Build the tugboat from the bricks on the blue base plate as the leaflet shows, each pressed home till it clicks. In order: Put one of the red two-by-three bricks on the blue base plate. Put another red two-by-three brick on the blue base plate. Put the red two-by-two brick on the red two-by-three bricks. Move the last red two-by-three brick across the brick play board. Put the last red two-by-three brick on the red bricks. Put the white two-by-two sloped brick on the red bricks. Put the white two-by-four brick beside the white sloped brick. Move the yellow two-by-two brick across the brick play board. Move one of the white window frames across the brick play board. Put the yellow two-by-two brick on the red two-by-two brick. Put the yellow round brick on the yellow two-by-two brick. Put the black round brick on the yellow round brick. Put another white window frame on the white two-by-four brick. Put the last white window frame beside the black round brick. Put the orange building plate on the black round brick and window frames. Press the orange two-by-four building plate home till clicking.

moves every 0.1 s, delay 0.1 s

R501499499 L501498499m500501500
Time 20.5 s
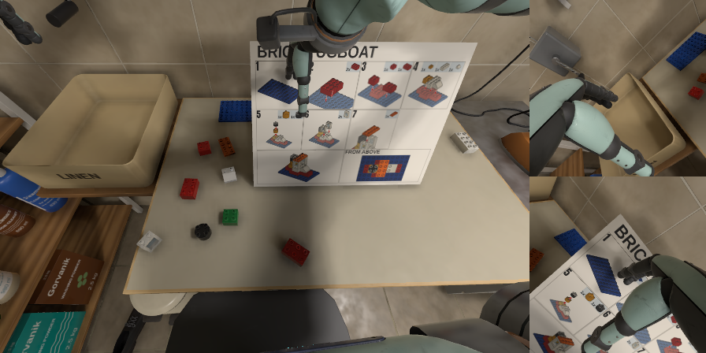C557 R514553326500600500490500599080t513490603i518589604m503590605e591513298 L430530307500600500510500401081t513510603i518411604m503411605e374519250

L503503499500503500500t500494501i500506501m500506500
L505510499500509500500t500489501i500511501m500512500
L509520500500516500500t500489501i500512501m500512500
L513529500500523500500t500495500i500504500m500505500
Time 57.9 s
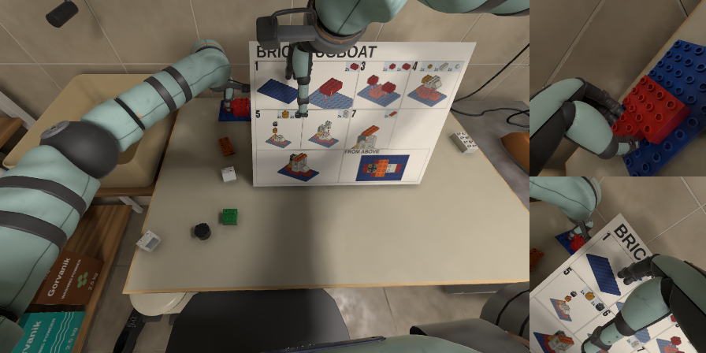C557 R514553326500600500490500599080t513490603i518589604m503590605e591513299 L473604384496600502497501400025t513482604i517444605m502444605e430563300

hold
L500502499t502483496i500511497m501507498
L500499499500500500500t500501500i500501500m500501500
L500499499i500499500m500499500
Lt500501500i500498500m500498500
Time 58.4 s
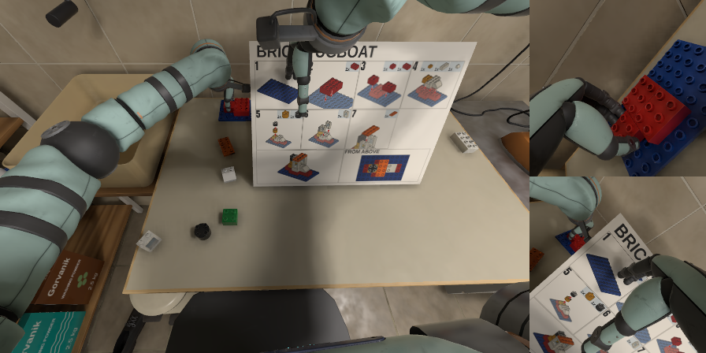C557 R514553326500600500490500599080t513490603i518589604m503590605e591513299 L473604384495600501497501400027t512483604i517444605m502444605e430562300

L500498498t501500500i500497500m500497500
Lt500501500i500497500m500497500
L500497498t500506500i500492500m500492500
L499496498t500504500m501492500
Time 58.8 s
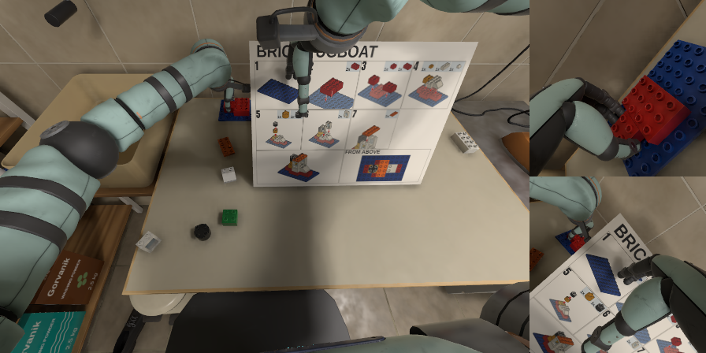C557 R514552326500600500490500599080t513490603i518589604m503590605e591513298 L474604384495600502497501400032t513485604i517441605m502441605e430562300

L499496499t500502500i501495500
L500497499i501498500
Lt500499500
hold
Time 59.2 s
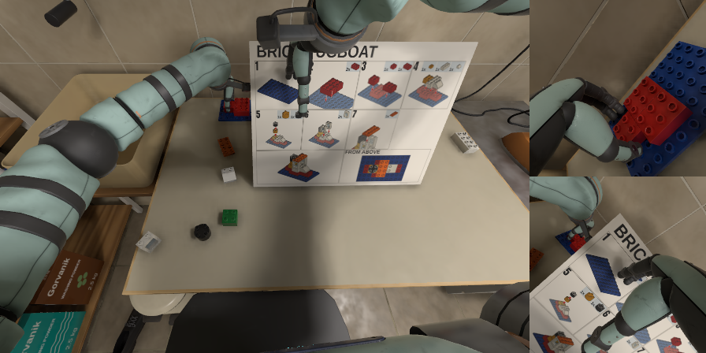C557 R514552326500600500490500599080t513490603i518589604m503590605e591513298 L474603384496600502497501400043t512489604i518434605m503434605e430562300

hold
R500488498500502501500t500505501i500495501m500494500 L499488498500502500500
R503477499499505501500t500511501i500489501m500489500 L499478495500504500500
R514470502499509502500t500511501i500487501m500488500 L497472483500512499500
R527467505499512502500t500504501i500498500m500499500 L494469471500519499500
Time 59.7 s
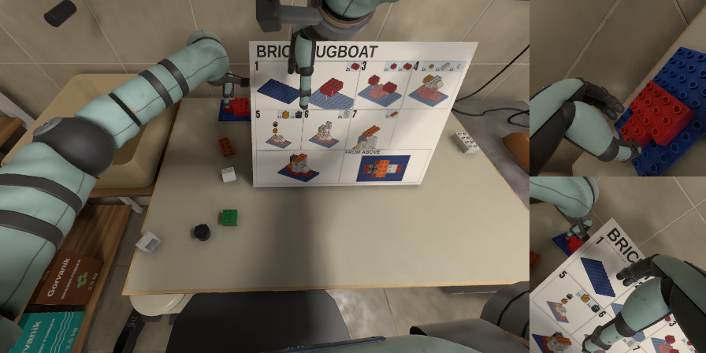C557 R514548326499600499493501600077t513494604i518583605m503584605e591511297 L474599383496600502494501400042t512488604i518434605m503433605e428560300

R538474509499511501500t500514501i500493501m500497500 L492472461500522499500
R546484512499510501500t500503500i500497500m500496500 L492478455499524499500
R550490513500509500500t500500499i500497499m500495500 L492482453498524500500
R551492514501508499500t500498499i500500499m500496500 L492483453498523500500
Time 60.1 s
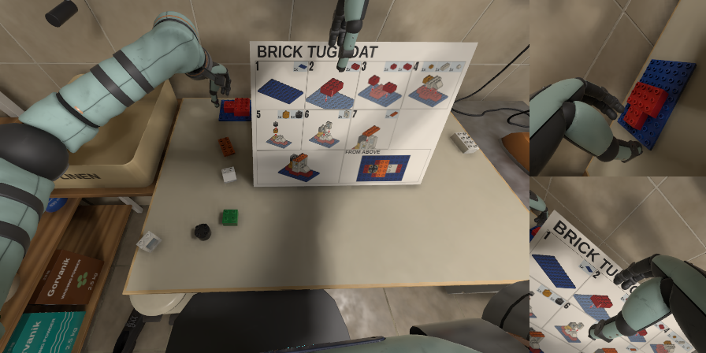C557 R530537330495600498510503599057t513506606i518575606m503578605e601508288 L471587368498600503463502407042t512488604i518434605m503433605e411560295

R551494513503507498500t500509500i500495500m500496500 L491483453498523499500
R550496512505507499500t500501500i500500501m500499500 L491483452498524499500
R550497511506508500500i500501500 L491484452498524499500
R551499510507510501500 L491484452498523500500
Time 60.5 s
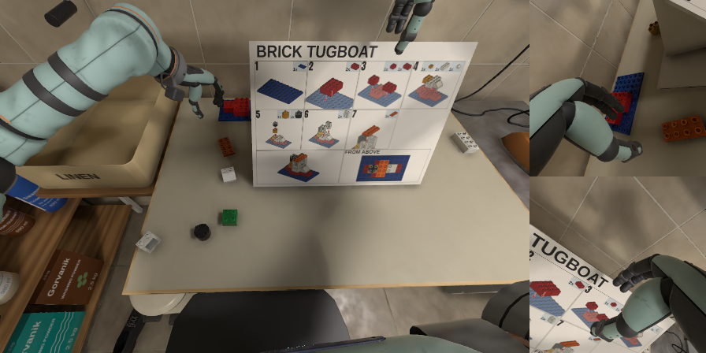C557 R553535336496600502521499598052t513508605i518572606m503573605e613512277 L467580347499600503433501426042t512488604i518434605m503433605e396559286

R551501510507511503500 L491485452498523500500
R551503511507511505500 L491486452498523500500
R550505513505511506500 L491488452498524500500
R549507515503511506500 L492491454498523500500
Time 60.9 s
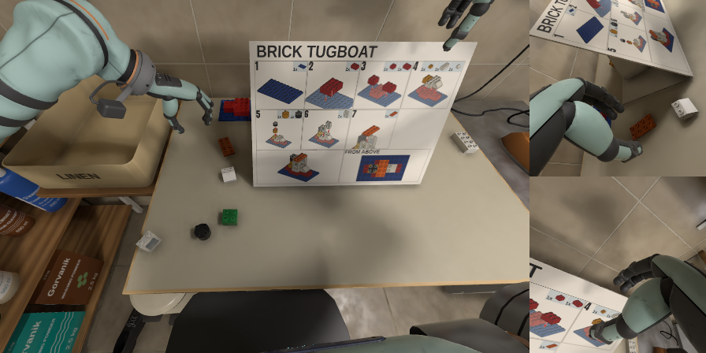C557 R576536342492599513536491593057t513505605i518575605m503574605e622517265 L463574327500600502412501453042t512488604i518434605m503433605e386556278

R548509517500510506500 L494500467498518500500
R547511519498509505500 L496509483498513500500
R546513521496508505500 L498508493
R545515521495508505500 L499502498499502500500
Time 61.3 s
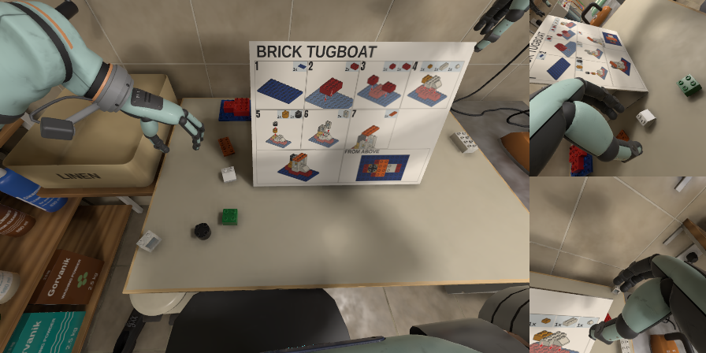C557 R597540350485598515551495586057t513505605i518575605m503574605e625521259 L461574313500600501402500479042t512488604i518434605m503433605e381557273

R544517520496508504500 L500499499
R542520518496509503500
R538526516497510503500
R534533515498510502500
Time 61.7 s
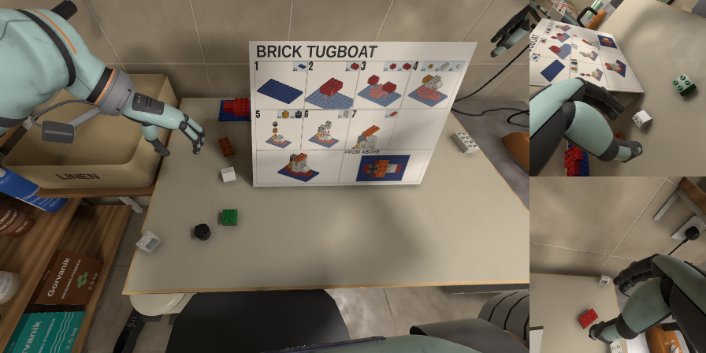C557 R617549359479597510561505579057t513505605i518575605m503574605e624523264 L461575312500600500402500481042t512488604i518434605m503433605e381558273

R527539512499511500500
R520544509500512500500
R511548505502511499500
R505550501504511498500e501509503
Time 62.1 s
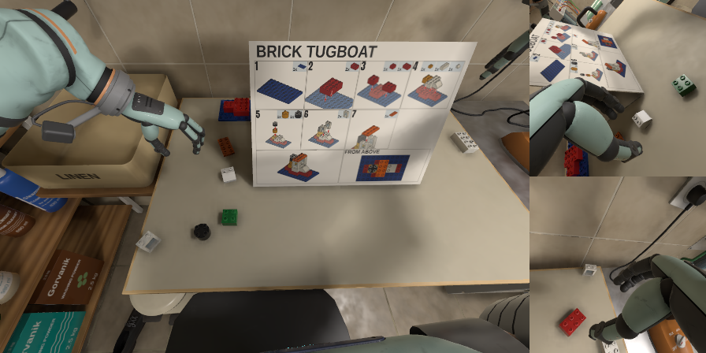C557 R631566365478597511574509567057t513505605i518575605m503574605e624527268 L461575312500600500402500481042t512488604i518434605m503433605e381557273

R501550499504510497500
R498547498504508497500
R498538497503506498500
R498526498503505499500
